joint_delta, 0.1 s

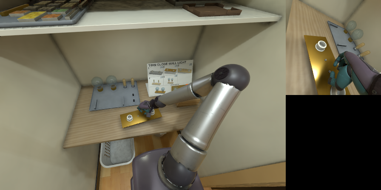R joints 45 47 47 123 -1 2 -63, 455 68 897, 0 -1 -100, 65 76 0, 9, tips 18 30 106, 18 64 108, 7 43 74, -10 40 66, -21 39 59. Torso joints 730. Base. Camera 19 141 1613, 65 -10 -75, -15 -99 0

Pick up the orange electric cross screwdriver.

R500501500500500501500501t500500500i500500500m500500500r500500500l500500500
